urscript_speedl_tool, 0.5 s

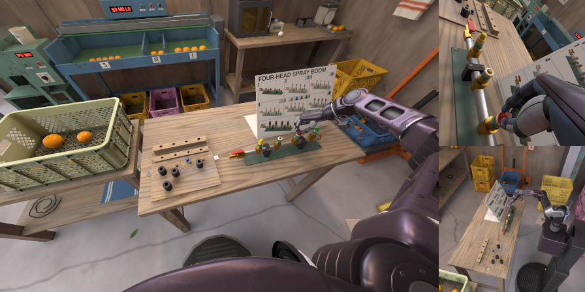R 345 454 432, -2 100 -1, -85 -1 53, 5, tips 12 29 104, 20 47 105, 5 48 105, -8 36 48, -18 35 43. Base. Head -9 52. Camera 570, 0 79 61, 100 0 0

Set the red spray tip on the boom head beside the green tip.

speedl(in_tool([-0.001, 0.001, 0.001, 0.00, 0.00, -0.02]), a=5)
rq_move(208)
set_thumb([-0.003, -0.027, 0.004])
set_index([0.003, 0.021, 0.004])
set_middle([0.000, 0.018, 0.003])
set_ring([0.000, 0.000, 0.000])
set_little([0.000, 0.000, 0.000])
set_base([0.000, 0.000, 0.000])
set_head([0.00, 0.00])
